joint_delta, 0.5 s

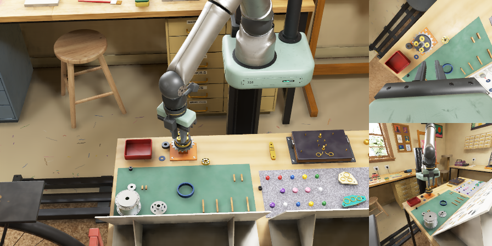R joints 18 34 -21 98 15 55 -10, 473 -284 132, -5 5 -100, 57 82 1, 22. Torso joints 532. Base. Camera 1534 -255 1266, -70 -1 -71, 2 100 -3

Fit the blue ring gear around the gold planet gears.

R530618614362442465226541
